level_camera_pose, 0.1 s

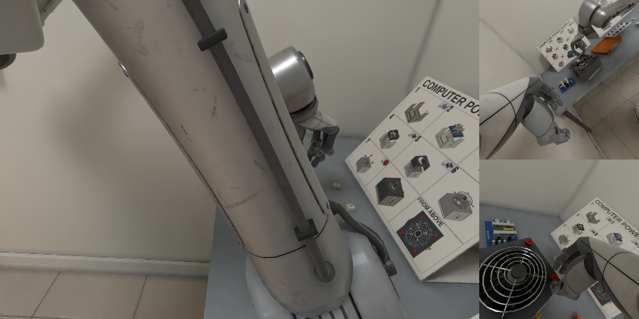R 166 325 567, 2 100 4, 83 -4 56, 23, tips 15 31 134, 26 70 135, 7 70 136, -11 44 71. L -223 168 836, 0 100 0, -100 0 10, 49, tips 13 -18 134, 25 -84 135, 6 -84 135, -11 -84 131. Base. Camera 438, 3 50 86, 100 -7 0
R542581392502600504583496556023t500500500i500500500m500500500r500500500 L444542459500600500400500510049t500500500i500500500m500500500r500500500 B500500500

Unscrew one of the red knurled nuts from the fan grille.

R541581392505600501598495519023t500501500r500500499
